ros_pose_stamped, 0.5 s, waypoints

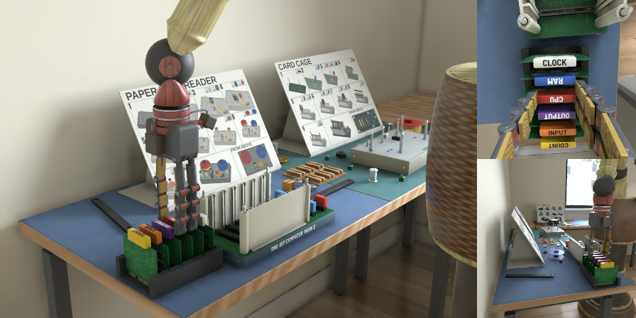R 500 479 109, 0 2 -100, -99 13 0, 53. Base. Camera -181 1157 538, 59 -75 -32, -79 -62 -1
pose: {position: {x: 0.5004, y: 0.4789, z: 0.1092}, orientation: {x: -0.658, y: 0.753, z: 0.006, w: 0.007}}
gripper: {position: 0.0527}
base: {forward: 0.0000, left: 0.0000, turn_left: 0.000}

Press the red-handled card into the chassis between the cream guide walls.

pose: {position: {x: 0.5003, y: 0.4792, z: 0.1534}, orientation: {x: -0.658, y: 0.753, z: 0.006, w: 0.007}}
gripper: {position: 0.0436}
base: {forward: 0.0000, left: -0.0001, turn_left: 0.000}
